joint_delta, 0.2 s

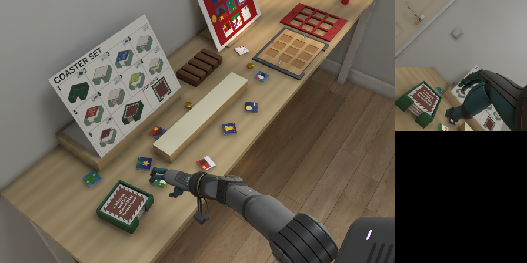R joints -94 17 -100 140 -48 -42 48, 492 60 184, 49 17 -85, 81 28 52, 53, tips 12 6 104, 17 72 105, 3 72 105. Torso joints 509. Base. Camera 6 386 1094, 47 -44 -76, -68 -73 0

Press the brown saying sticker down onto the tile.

R483507479507500491502499t500500500i500500500m500500500 B500500500
